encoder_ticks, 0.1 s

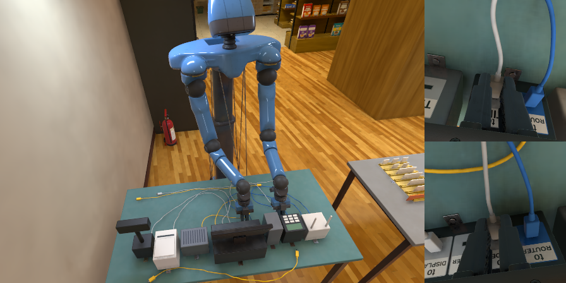R joints -16 19 68 -10 -67 27, 609 -97 50, 37 -6 -93, 15 99 0, 14. L joints -12 23 61 -2 -62 4, 639 106 50, 37 -5 -93, 14 99 0, 14. Torso joints 802. Base. Camera 1204 -386 1195, -75 16 -64, 25 97 -5
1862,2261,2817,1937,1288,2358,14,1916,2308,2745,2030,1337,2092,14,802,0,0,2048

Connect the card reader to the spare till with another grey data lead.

1870,2288,2774,1938,1306,2353,0,1918,2341,2690,2031,1360,2091,0,802,-1,0,2048
